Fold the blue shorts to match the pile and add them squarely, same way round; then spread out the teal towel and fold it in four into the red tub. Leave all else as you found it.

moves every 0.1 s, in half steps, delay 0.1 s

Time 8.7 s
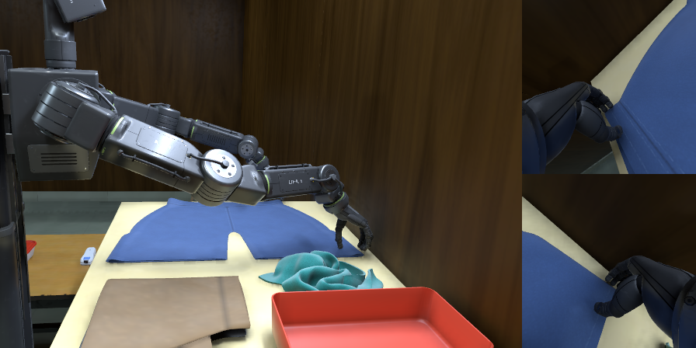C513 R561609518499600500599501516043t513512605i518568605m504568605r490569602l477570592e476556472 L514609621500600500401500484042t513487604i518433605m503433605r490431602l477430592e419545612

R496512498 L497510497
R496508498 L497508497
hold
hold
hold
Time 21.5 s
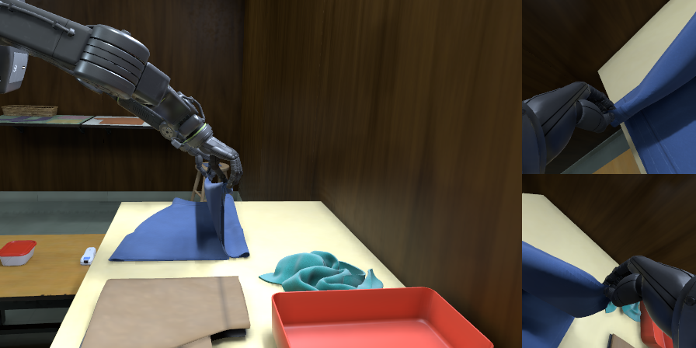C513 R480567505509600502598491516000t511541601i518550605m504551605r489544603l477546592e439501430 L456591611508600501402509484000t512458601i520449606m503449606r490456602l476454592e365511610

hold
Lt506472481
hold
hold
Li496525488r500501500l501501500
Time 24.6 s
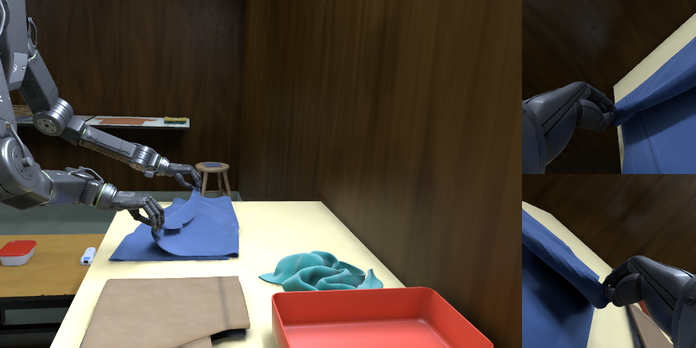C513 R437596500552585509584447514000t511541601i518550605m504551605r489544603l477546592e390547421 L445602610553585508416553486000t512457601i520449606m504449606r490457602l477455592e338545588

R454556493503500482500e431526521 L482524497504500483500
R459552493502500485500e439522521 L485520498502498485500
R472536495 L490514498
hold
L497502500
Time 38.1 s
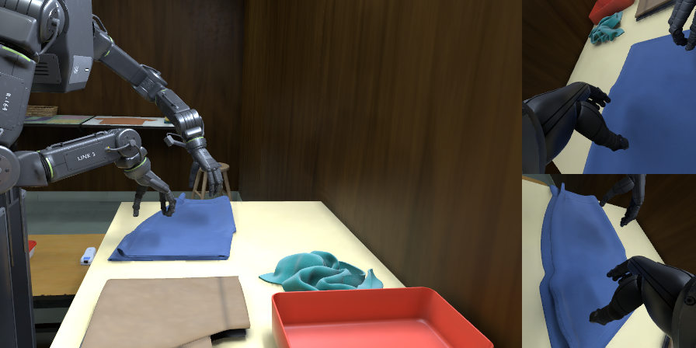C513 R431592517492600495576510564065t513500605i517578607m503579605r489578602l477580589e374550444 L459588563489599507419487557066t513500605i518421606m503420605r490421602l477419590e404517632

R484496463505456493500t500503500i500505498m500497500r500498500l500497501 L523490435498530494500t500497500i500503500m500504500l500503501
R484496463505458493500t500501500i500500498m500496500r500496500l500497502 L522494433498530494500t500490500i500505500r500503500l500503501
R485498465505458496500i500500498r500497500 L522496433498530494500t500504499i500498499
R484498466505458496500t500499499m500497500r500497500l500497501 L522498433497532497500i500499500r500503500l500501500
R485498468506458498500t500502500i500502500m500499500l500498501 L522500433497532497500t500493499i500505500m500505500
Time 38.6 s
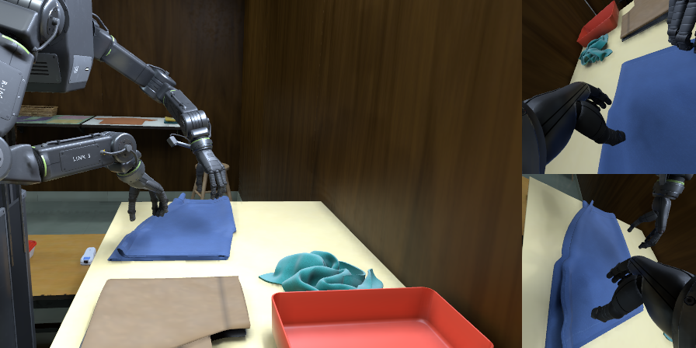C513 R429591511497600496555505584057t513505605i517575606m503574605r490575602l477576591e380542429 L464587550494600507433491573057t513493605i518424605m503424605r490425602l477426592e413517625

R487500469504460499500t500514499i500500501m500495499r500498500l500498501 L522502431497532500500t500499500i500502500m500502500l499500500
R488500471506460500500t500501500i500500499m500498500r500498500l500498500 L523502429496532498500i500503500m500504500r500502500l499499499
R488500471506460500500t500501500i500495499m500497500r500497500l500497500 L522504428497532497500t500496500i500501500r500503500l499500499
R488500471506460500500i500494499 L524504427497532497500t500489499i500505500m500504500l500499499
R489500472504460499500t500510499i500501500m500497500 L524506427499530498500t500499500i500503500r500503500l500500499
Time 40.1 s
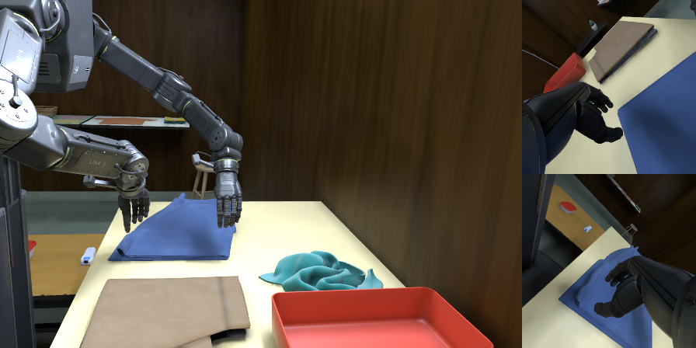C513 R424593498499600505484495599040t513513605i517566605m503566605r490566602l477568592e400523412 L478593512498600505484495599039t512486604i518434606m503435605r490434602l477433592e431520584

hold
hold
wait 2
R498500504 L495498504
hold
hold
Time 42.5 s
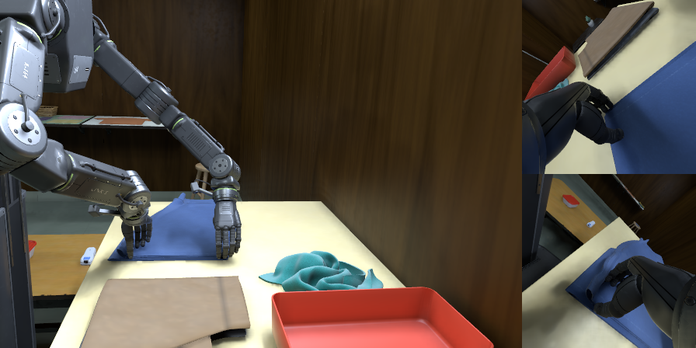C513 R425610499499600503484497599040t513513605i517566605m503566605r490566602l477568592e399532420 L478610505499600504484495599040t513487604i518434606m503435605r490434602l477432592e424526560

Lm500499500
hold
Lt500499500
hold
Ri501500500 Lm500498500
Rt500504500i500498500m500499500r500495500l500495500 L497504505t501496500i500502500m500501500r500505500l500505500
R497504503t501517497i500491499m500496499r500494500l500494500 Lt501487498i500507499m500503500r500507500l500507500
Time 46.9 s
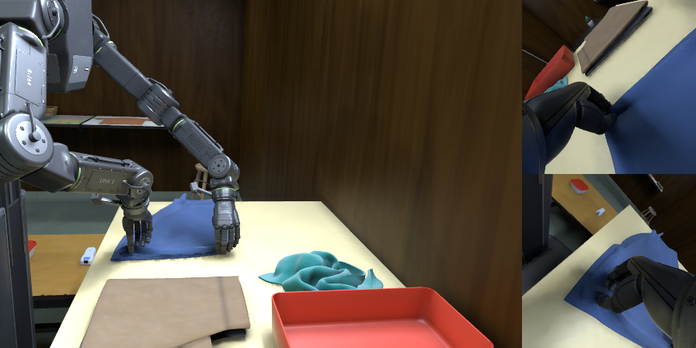C513 R424609501502599485484515598022t513522605i518556605m503556605r489557602l477558592e400536424 L477611510499600504484496599000t515462601i517450605m505452605r489456603l476456592e425528569

R497498497t500499500i500501500m500501500r500501500l500502500
R497498497t500494500i500506500m500506500r500506500l500506500
Rt500499500i500501500m500501500r500501500l500501500
Rt500494500i500506500m500507500r500506500l500506500
R497500500t500495500i500505500m500505500
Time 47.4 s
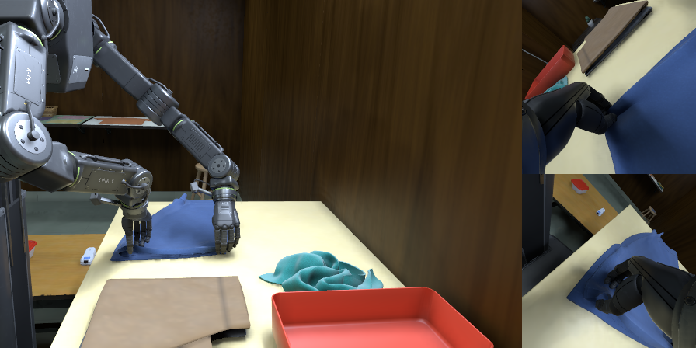C513 R424609501502599485484515598030t513518605i518561605m503561605r489562602l477563592e400535423 L477611510499600504484496599000t515462601i517450605m505452605r489456603l476456592e425528569

R499500498507500502500
R499502498517500504500
R500506497525500505500
R499508496530500503500
R499510496530500503500
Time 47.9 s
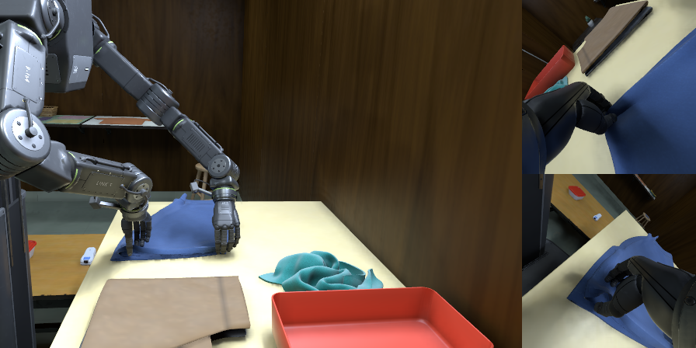C513 R424610501500600496483504599039t513514605i518565605m503565605r489565602l477567592e400533421 L477611510499600504484496599000t515462601i517450605m505452605r489456603l476456592e425528569

R500510497527500503500
R499508498521500503500
R500506500
hold
hold
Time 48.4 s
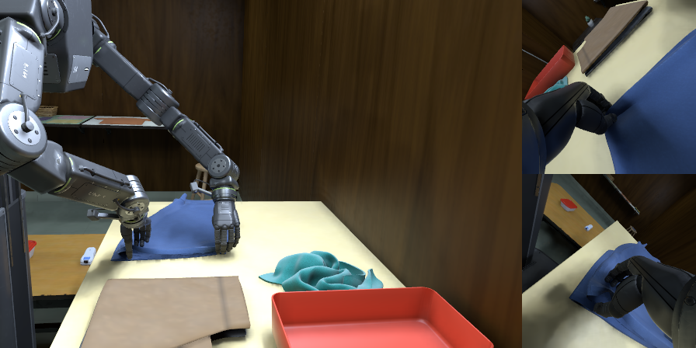C513 R424610500499600509483491598040t513513605i518565605m503565605r489565602l477567592e400531419 L477611510499600504484496599000t515462601i517450605m505452605r489456603l476456592e425528569

Rt500501500
hold
Rt500505500i500498500m500499500r500495500l500495500
R498506504t500512498i500494499m500497499r500494500l500494500
R497506505503500500500t501523495i500488498m500494499
R498506507504500502500t503535487i499482495m500490497r500497500l500497500
R497504508506500500500t504534484i499481494m500489497r500497500l500496500
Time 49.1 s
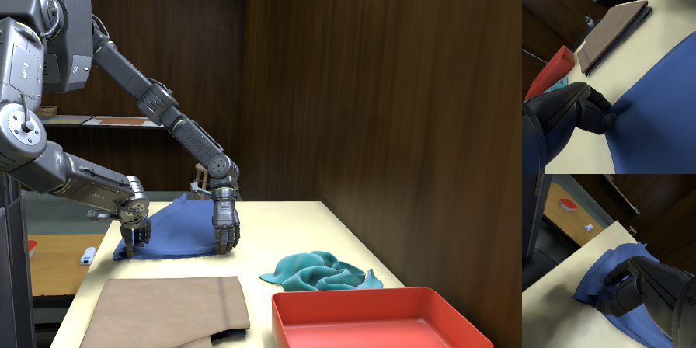C513 R424611501499600509484490598020t513527602i518558604m503561604r489560602l477562592e400532420 L477611510499600504484496599000t515462601i517450605m505452605r489456603l476456592e425528569

R498500507506500500500t503520491i500486496m500491498r500495500l500494500
R497500505506500500500t501508498i500490498r500494500l500494500
R497500505506500500500t501503501i500492499m500496500
R497502505507500502500m500495500r500495500l501496500
R498502507507500502500t500500501i500494499r500496500l501496500
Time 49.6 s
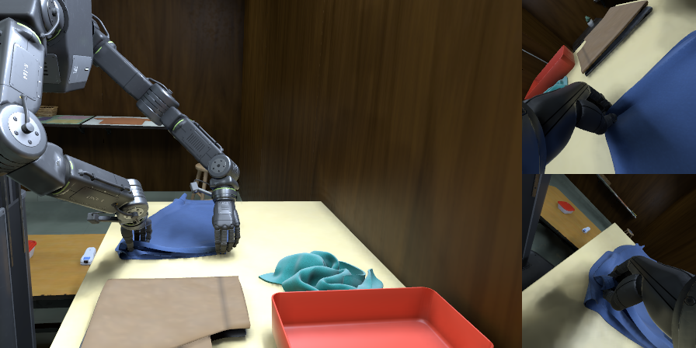C513 R424611502498599514484486598002t514539599i517552604m503555604r489553602l476555592e399532420 L477611510499600504484496599000t515462601i517450605m505452605r489456603l476456592e425528569

R498502507507500502500r500496500l500496500
R497502505508500501500t500499501i500495499r500497500l500497500
R497500505508500501500t501506498i500493498m501496499l500498500
R497502505510500502500i500493498m501496499r500498500
R498502507508500501500t503517492i499488495m501493498l500499500
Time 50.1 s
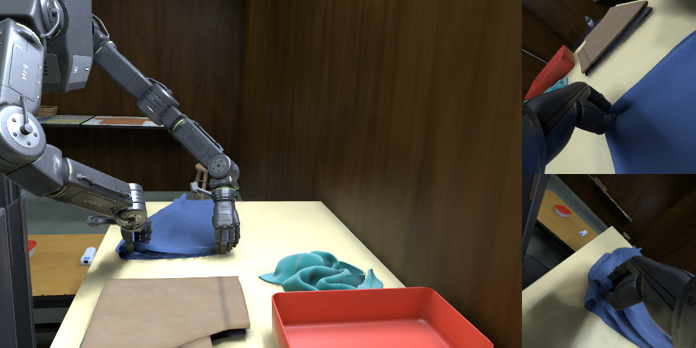C513 R424611502497598519484481597002t513536601i518550605m503552604r489549603l477550592e398533420 L477611510499600504484496599000t515462601i517450605m505452605r489456603l476456592e425528569

Rt503521488i499485494m500492497
R498502507503500500500t504526484i499481492m500490496l500499500
Rt505527482i499480491m500489495r500499499l500499500
R498502507t505528482r500498499l500498500
R498504507i500479490m501488495
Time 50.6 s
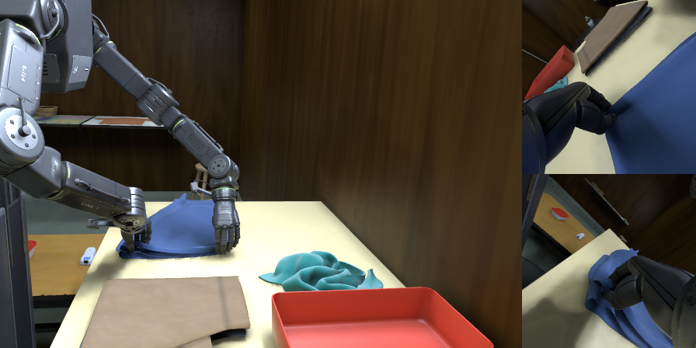C513 R424611503496597523484477596001t513538601i518550605m503552605r489547602l477549592e398533421 L477611510499600504484496599000t515462601i517450605m505452605r489456603l476456592e425528569

Rr500498500
R495504504l500499500
Rm500487495r500498500
hold
Rt505528481
Rt505529481
Ri498478490
Rl500499500
Rm501487494r500498500
Rm501486494
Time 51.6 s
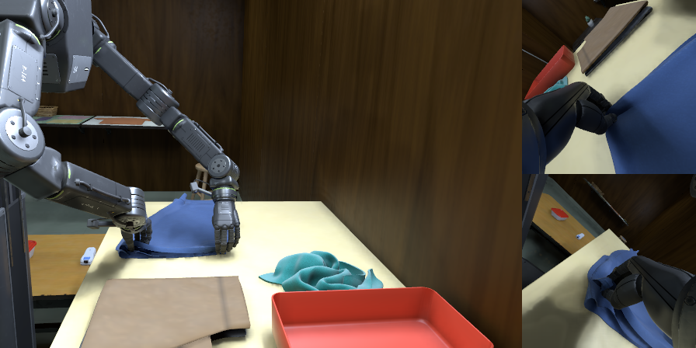C513 R423611504496597523484477596000t513538601i517550605m503552605r489546603l477546592e398533421 L477611510499600504484496599000t515462601i517450605m505452605r489456603l476456592e425528569

R498502504 L498502504
R498494504494500500500 L498494507499500498500
R498484507492500499500 L497486508
R498474510489500499500 L498476510496500498500e510494542
R496468511490500498500i499477489 L496470511494500500500e511490546
R495464512490500498500t505530480 L495466512494500500500i500525488
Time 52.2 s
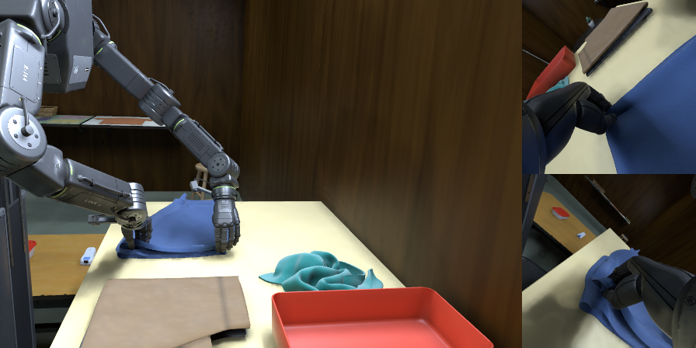C513 R424609505497598519484481597000t513538601i517550605m502551606r489545603l477546592e399532420 L477609511500600503484497599000t515462601i517450605m505452605r489456603l476456592e426528575

R493464514490500498500 L493466514494500500500
R495464515489500499500l500499500 L495464515
R494466518487500498500 L495464515m499512494r500502499
R497466521487500498500 L494464518
R495466525487500498500r501498499 L493466522t504470480m500512494
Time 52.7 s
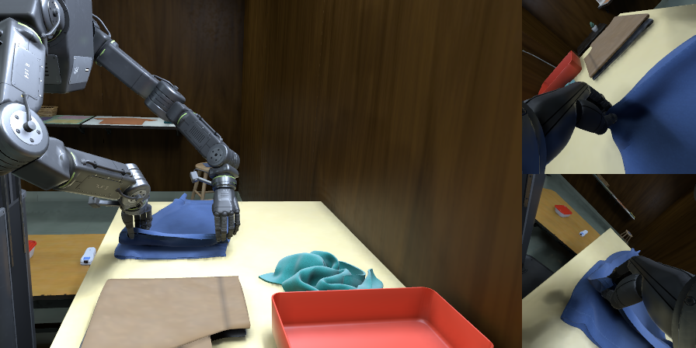C513 R423602507498599512484488598000t513538601i518550605m502551606r489545603l477545592e400532419 L477602513500600501484499599000t515462601i517450606m503452605r489457603l476456592e427525584

R495466528487500498500 L494464527l501501500
R493466532487500498500 L494462529
R492466533487500498500 L493462532
R493468532487500498500r500499500 L492464533
R495476525 L493472525
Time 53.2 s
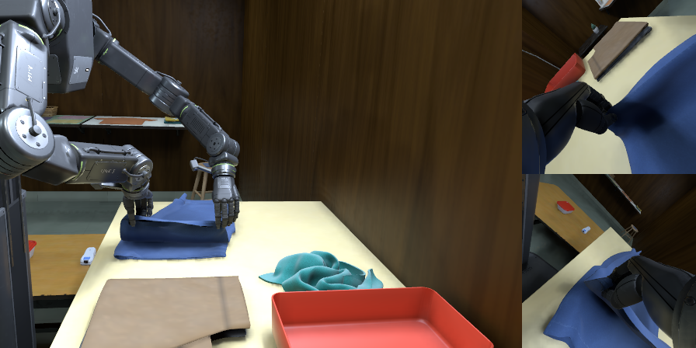C513 R422596512499600503484497599000t513537602i518549605m502551606r490544602l477545592e402535423 L476595518500600500484500599000t515462601i516449606m503453605r489458602l477457592e428522593

R496486514
hold
hold
hold
R496484522496500498500 L496482522494500500500
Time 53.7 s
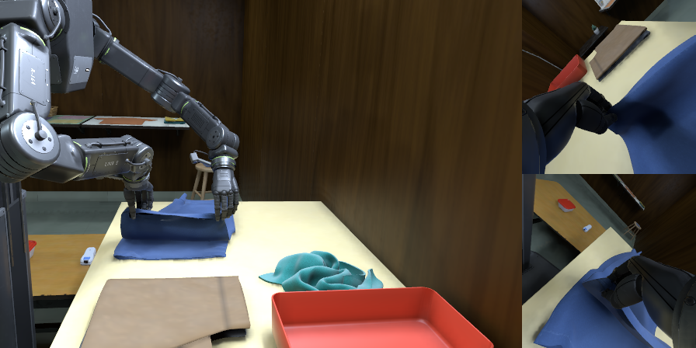C513 R422593514500600500484500599000t513537602i518549605m502551606r490544603l477545592e402536424 L475593521500600500484500599000t515462601i516449606m503453605r489458602l477457592e428521595

R491468542492500499500 L493466543492500499500e489484555
R489458560487500498500 L490456564489500499500e482480577
R487458567487500498500 L488454571487500498500
R488462569487500498500 L486460573487500498500
R487466567487500498500 L487464570487500498500
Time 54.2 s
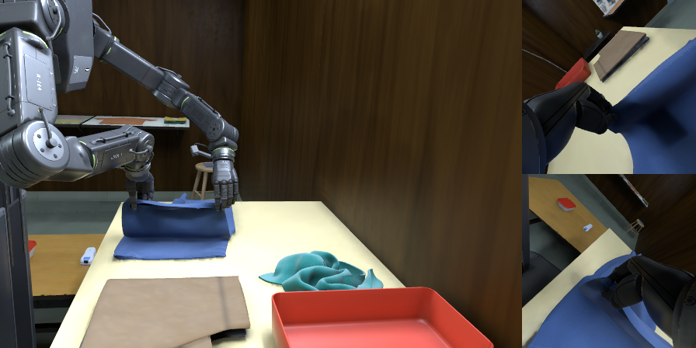C513 R420588523501600494484506598000t513537602i518549605m502551606r490544603l477545592e405542434 L474586530501600494484506598000t515462601i516449606m503453605r489458602l477457592e425518608

R487472567487500498500e537528576 L487472570487500498500
R487478567487500498500e549518574 L488478571487500501500
R488484566487500498500e557508575 L488484571487500501500
R488490566487500498500e558504576 L488490571486500499500
R488496566486500496500e560500581 L488498574485500498500
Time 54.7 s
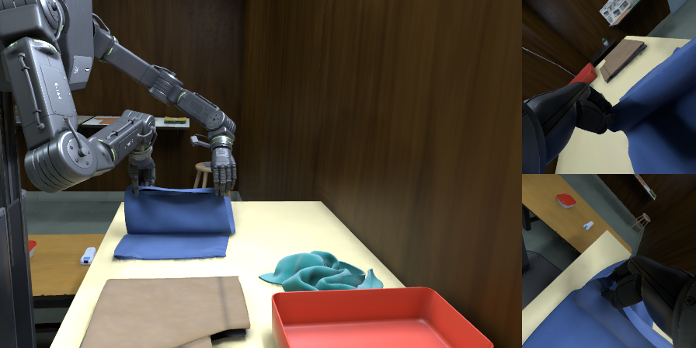C513 R418583536502599486484514598000t513537602i518549605m502551606r490544603l477545592e413545449 L472581543502599486484514598000t515462601i516449606m503453605r489458602l477457592e416518620

R487504567483500496500e556496586 L486504576480500496500
R485512568482500497500e553494592 L488514577479500497500
R485518568482500497500e549490596 L486520578476500497500
R487524567482500497500e546486595 L486528578476500497500
R488528566483500496500e540482595 L488532574476500497500
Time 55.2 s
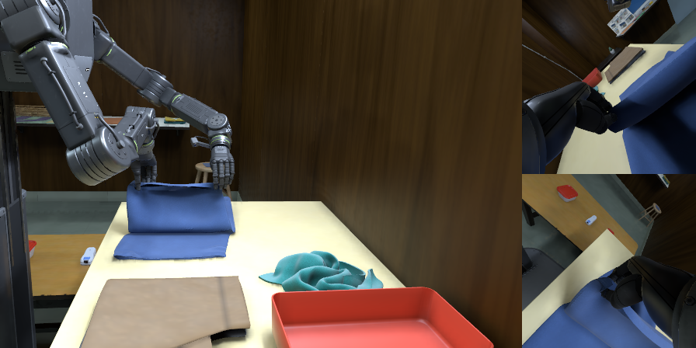C513 R416585549504597474484526595000t513537602i518549605m502551606r490544603l477545592e423544467 L470583558504596473484528595000t515461601i516449606m503453605r489458602l477457592e406522627

R487530561483500496500e535478592 L489534570478500496500
R489530557483500496500e531474590 L490534564478498496500
R489530549485500498500e527472583 L490534559480500496500
R491530545485500498500m502486494e522472577 L489534552483500496500
R490532540487500498500e516474571 L491536545486500496500
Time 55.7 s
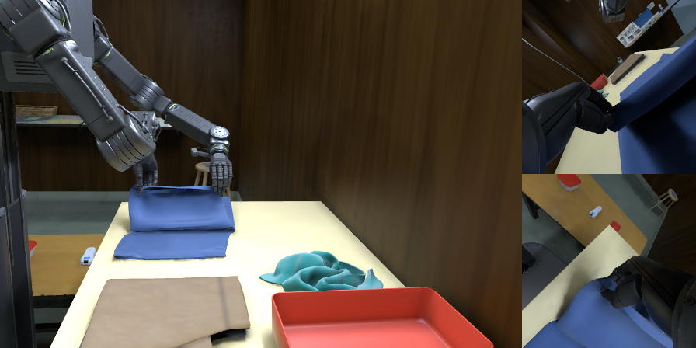C513 R414591560506592462485538591000t513537602i518549605m502551606r490544603l477545592e429540484 L468590571507591458485542589000t515461601i516449606m503453605r489458602l477457592e400527626

R493532538487500498500e505480567 L491538542487500498500
R493534535490500498500 L494538539489500499500
R493534532490500498500 L493540535489500499500
R492536528490500498500 L493540532490500498500
R493536525489500496500 L494540527490500498500
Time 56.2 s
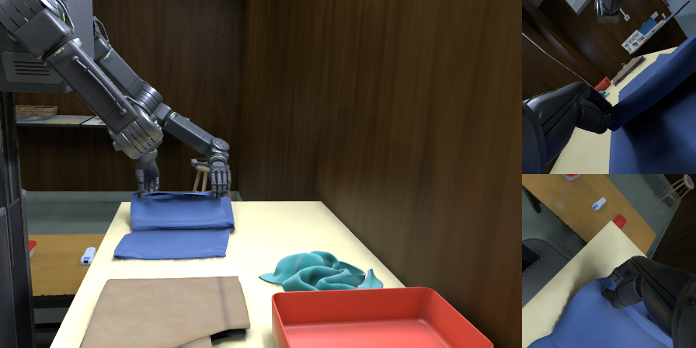C513 R413598568507589455485546588000t513537602i518549605m504551606r489544603l477545592e428537496 L467597579508586450486551585000t515461601i516449606m503453605r489458602l477457592e402532621

R495526515 L496528517493500498500
R497514508496500498500t505531479 L497516508
hold
hold
hold
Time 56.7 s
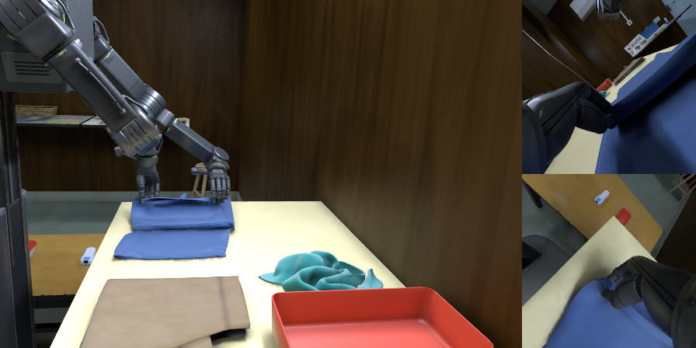C513 R413602570508587451486550585000t513537602i518549605m504551606r489544603l477545592e426537501 L466602582509584446486554583000t515461601i516449606m503453605r489458602l477457592e405533616

hold
hold
hold
R499498496 L499496496
hold
hold
L499498496
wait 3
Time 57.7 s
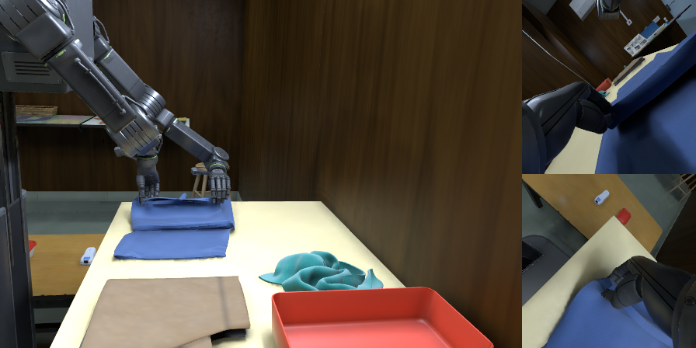C513 R413602570508587451486550585000t513537602i518549605m504551606r489544603l477545592e426537500 L466602582509584447486554583000t515461601i516449606m503453605r489458602l477457592e405533616

R497502505507500502500 L497502505
R496506511515502502500 L496504514503500500500
R496510517521502503500 L496508520506500500500
R494512518524504503500 L494508521508500501500
R496512520527504503500e484518479 L494510521508500501500
R494512518527504503500e476524476 L494510524508500501500
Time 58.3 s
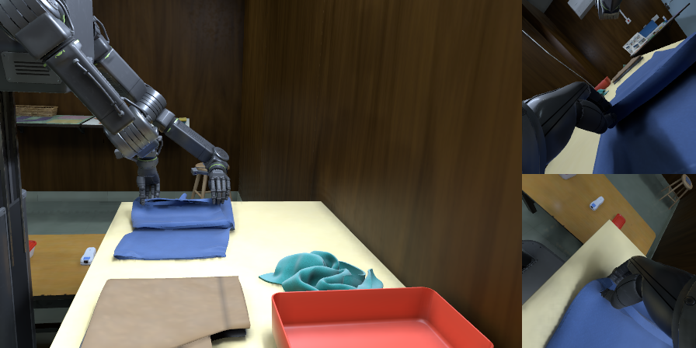C513 R412604573506591460486540590000t513537602i518549605m504551606r489544603l477545592e425539498 L466604585508586449486552584000t515461601i516449606m503453605r489458602l477457592e405533616

R496512520527502503500e476524476 L494510524508500501500
R494512518524502503500 L496508522508500501500
R496508514518502503500
L497502508
hold
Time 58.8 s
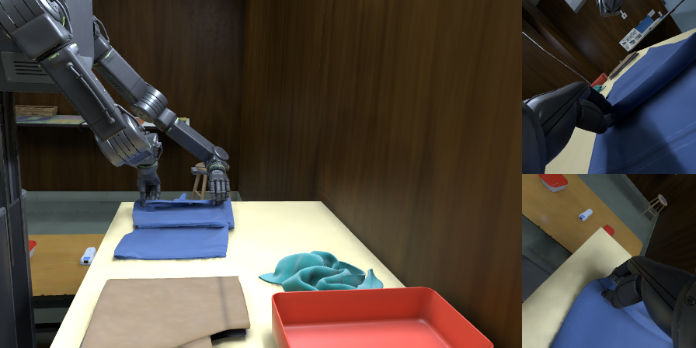C513 R412606578503597474487526596000t513537602i518549605m504552606r489545603l477545592e421543494 L465606590508588453486548587000t515461601i516449606m503453605r489458602l477457592e406532615

hold
R497500497502500499500
hold
hold
hold
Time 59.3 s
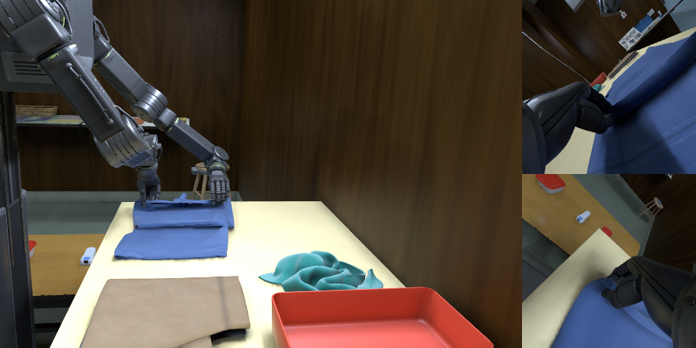C513 R412606578503597476487524596000t513537602i518549605m504552606r489545603l477545592e421543494 L465606590508588453486547587000t515461601i516449606m503453605r489458602l477457592e406532615

R499498498503500500500t505528483i499480491r500499499 L499496498504500502500t503473483i500524489
R499498498506500500500t502515493i499488495m499491496r500502499l500503500 L499496498510500502500t500486493i500515494m501505497r500496500l499496500
R499496498508500501500t500497501i500498499m499497498r500505499l499506500 L499496498513500502500t498504501i501504498m501499499r500492500l499493500
R499496498508500501500t500491503i501501500m499500499r500506500l500507500 L497496497513500502500t498510503i501501500m501498500l500494500
R499498498508500501500t500487503i501504500m500502499r500508500l500506500 L497496497511500501500t497515503i501497500m501495500r500492500l500493500
R500498500508500501500m500502500r500504500l501504500 L497496497511498501500i501498500m500496500r500496500
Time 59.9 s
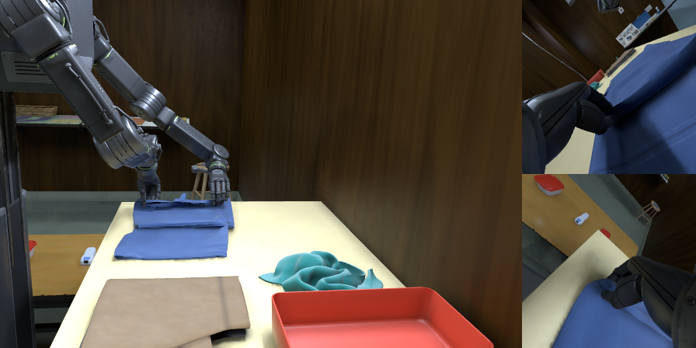C513 R412606578503598480487520597006t512532604i517549605m503551605r489550602l476551592e421544492 L465606590506591459485542590005t514468603i517450605m504451605r489451602l477451592e404531619

R500498500510500502500t500491500i500506500m500505500r500505500l501506500 L497496497513500502500t499509501i500494500m500494500r500494500l500493500
R502496499510500502500t500499500i500502500m500501500r500501500l500503500 L497496497513500502500t500501500i500498500m500499500r500498500l500496500
R500496497510500502500t500496500i500505500m500505500r500505500l500506500 L499496498513500502500t500503500i500494500m500495500r500494500l500493500
R500498497508500501500t500499500i500502500m500502500r500503500l500503500 L499496498514500501500t501500500i500498500m500498500r500497500l500497500
R500498497508500501500t500494500i500506500m500506500r500506500l500506500 L499496498515500502500t500506500i500494500m500494500r500493500l500493500
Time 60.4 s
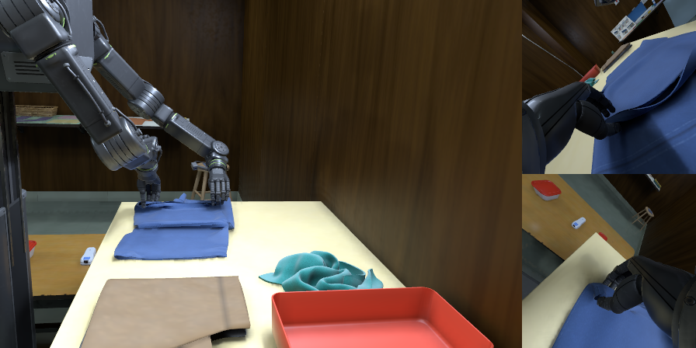C513 R412606578502599486487514598021t512523605i518556605m503556605r489556602l477558592e421544489 L465606590505594467484534593020t512477605i518444605m504444605r489444602l477442592e402530622

R500498500511500501500t500499500i500501500m500502500r500501500l500502500 L497496497518500503500t500502500i500499500m500499500r500498500l500499500e500482518
R502498499511500501500t500494500i500506500m500506500r500506500l500506500 L499496496518500503500t500507500i500494500m500494500r500494500l500494500
R502498499513500502500t500499500i500501500m500502500r500501500l500501500 L497496497521500503500t500501500i500499500m500499500r500499500l500499500
R500498497513500502500t500493500i500507500m500507500r500507500l500507500 L497496497521500503500t500506500i500494500m500493500r500494500l500494500
R500496497513500502500t500499500i500501500m500501500r500501500l500501500 L497494497521500503500t500501500i500499500m500499500r500499500l500499500
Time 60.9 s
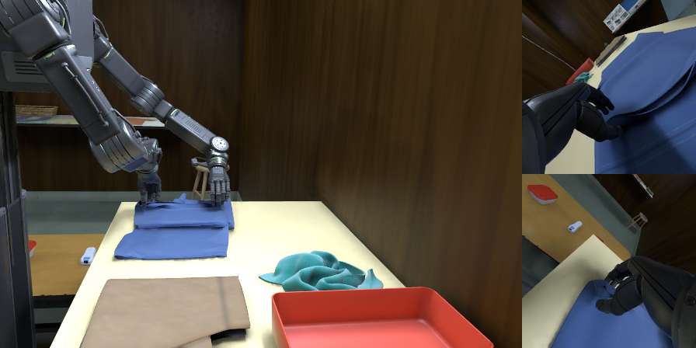C513 R412606579501600493487507599031t512518605i518561605m503561605r489562602l477563592e421545486 L465606591503598479484522596031t512483605i518439606m504439605r489438602l477437592e402526626

R500498497511500501500t500493500i500506500m500506500r500506500l500506500 L497496497520500504500t500506500i500494500m500493500r500494500l500494500
R502498499511500501500t500499500i500501500m500501500r500501500l500501499 L497496497518500503500t500501500i500499500m500499500r500499500l500499500
R502498499513500499500t500493500i500506500m500506500r500507500l500506499 L497496497520500501500t500507500i500494500m500494500r500494500l500494500
R502496499514500501500t501499500i500501500m500501500r500501500l500501500 L497494497521500503500t500501500i500499500m500499500r500499500l500499500
R502496499514500501500t501493500i500506500m500506500r500506500l500506500 L497496497521500503500t500507500i500493500m500494500r500494500l501494500
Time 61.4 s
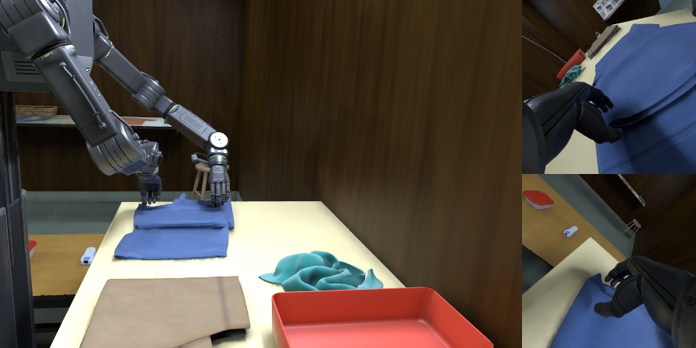C513 R413605579500600501487499599043t512512605i518567605m503567605r489568602l477569592e421545483 L465605591501600492483508598042t512488605i518433606m504433605r489433602l476431592e402523629

R503498497513500502500t500498500i500502500m500502500r500501500l500501500 L497494497520500504500t500501500i500499500m500499500r500499500l501499500
R503498497511500501500t500493500i500507500m500507500r500507500l501503500 L496496495521500503500t500507500i500493500m500494500r500493500l501495499
R503498497511500501500t500498500i500502500m500502500r500502500l500502500 L497494497521500503500t500502500i500498500m500498500r500498500l500499499
R502498499511500501500t500493500i500507500m500507500r500507500l501505499 L497496497521500503500t500508500i500493500m500492500r500492500l500495499
R502498499511500501500t500492500i500508500m500507500r500508500l500506498 L497496497518500503500t500508500i500492500m500492500r500492500l500494498e515482502
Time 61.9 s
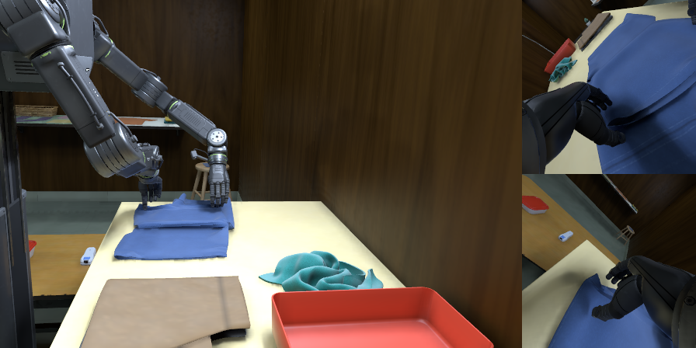C513 R413605579499600509487491599055t513506605i518573606m503573605r489573603l477574592e421546480 L464605591499600506484494598054t512494605i518427606m503428605r489427602l477426592e404520630

R500498497i500507500m500507500l500507497 L496496498514500501500
R500498497506500500500 Lm500496500l500496498
hold
Rl500501500
hold
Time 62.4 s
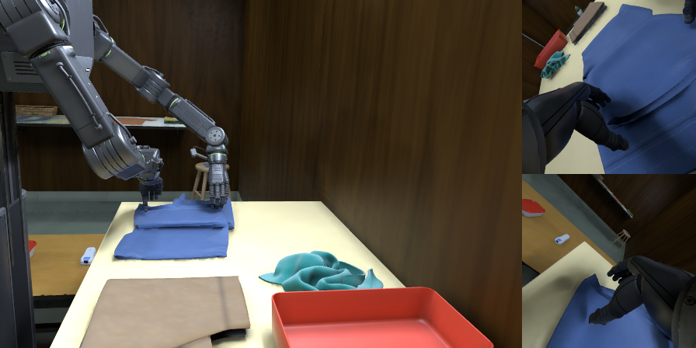C513 R414605580498599514487486598070t512498605i518580606m503580605r489581603l477582589e421546479 L464604592498599514484486598069t512502605i518420606m503420605r489419602l478422590e405518631

hold
Re513492502
Re531480508
Re547468512
R497500500e553464518 L499500498
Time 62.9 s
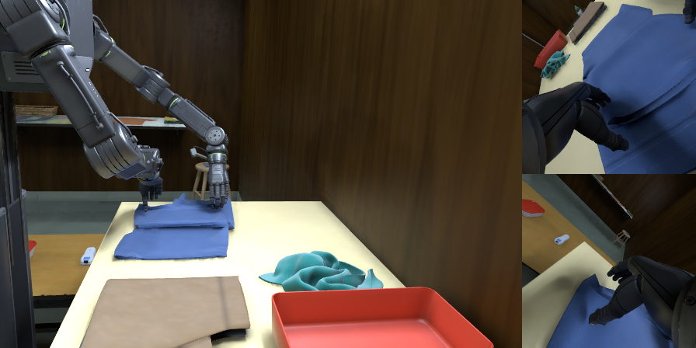C513 R414605580499599514487486598070t512498605i518580606m503580605r489581603l477582589e424544480 L464604592498599514483486598069t512502605i518420606m503420605r489419602l478421590e405518630

R491502508e537474524 L498504507
R482506516e512488529 L497508518
R477510525 L498510528
R474510531 L498510534
R476510537 L495510536
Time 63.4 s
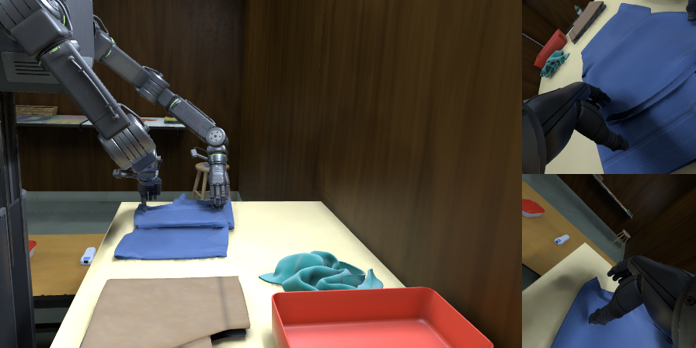C513 R411606583498599514487486598070t512498605i518580606m503580605r489581603l477582589e427542485 L464606595498599514483486598069t512502605i518420606m503420605r489419602l478421590e405519630

R477508538 L493506538
R479506540e473508542 L491504542501500502500
R479504542 L493502543
R480504544 L491502542
R480504541 L490502540
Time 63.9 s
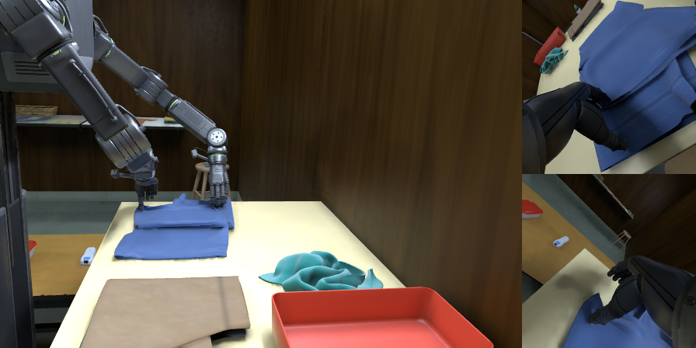C513 R407608591498599514487486598070t512498605i518580606m503580605r489581603l477582589e422543494 L463607603498599514484486598070t512502605i518420606m503419605r489419602l478421590e403519632

R485502534 L492500533500500500500
R487500525m500499500r500499500l500499500e478502527 L494498527i500501500m500501500r500501500l499498499
R492494515t500504500i500498500r500495500l500496502e482504513 L496492517t501496501r500505500l499501501
R494486508t500500499i500499500r500500499l500499500e484506503 L497484508t501500500i500500499r500501500l499498499
R497474503t500503500i500499500m500499500r500497500l500498501e488508495 L497472503t500497500i500501500m500501500r500503500l500501500
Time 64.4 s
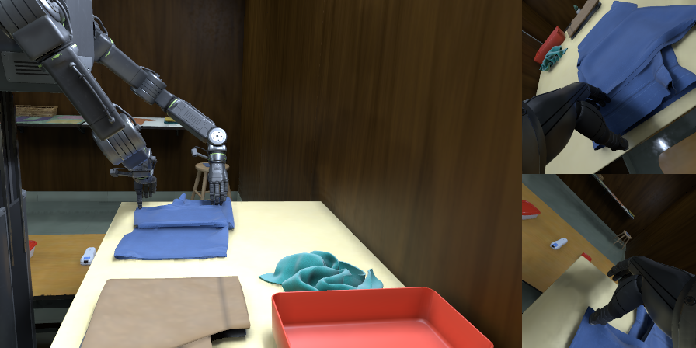C513 R405608597498599514487486598068t513499605i518579606m503580605r489579603l477580590e418543498 L462607609498599514484486598067t512500605i518420606m503420605r489422602l477422591e401518633

R497464500t500512501i500494501m500495500r500496500l500496502e488510489 L497464503t500487500i499506501m500504500r500502500
R499460498t500502500i499500500m500499500r500498500l500499500e492508488 L497458503t500499499i500502500m500502500r501500500l500499500
R499460498t500508500i500496500m500498500r500496500l500498501 L497460500t500494500i500506500m500503500r500504500l500502501
R499470498t500494499i500502499m500501500r500503500l500503499 L499468498t500507499i500498499m500499500r500498500l500499500
Rm500501500 Ll500499500
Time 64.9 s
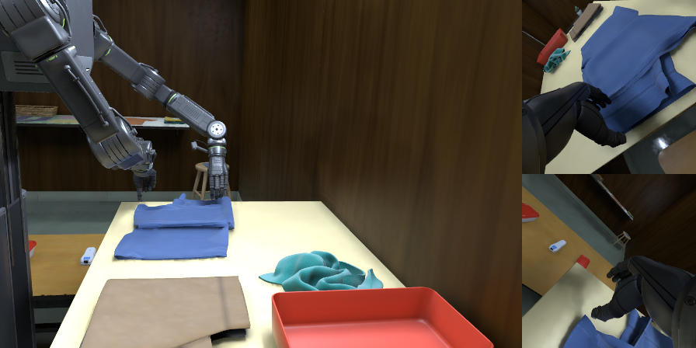C513 R405602597498599514487486598058t513506605i518576606m503577605r489575602l477577591e416544496 L462600610498599514484486598058t513494605i518425606m503423605r490424602l477422591e400514636

Rl500503499
hold
hold
R499490487498500501500t500503500i500498500m500499500r500499500l500499500 L498490489t500499500i500501500m500501500r500501500l500501500
R503482473497500500500t500509501i500495501m500498500r500497500l500498501 L499484474497500500500t500498500i500502500m500503500r500502500
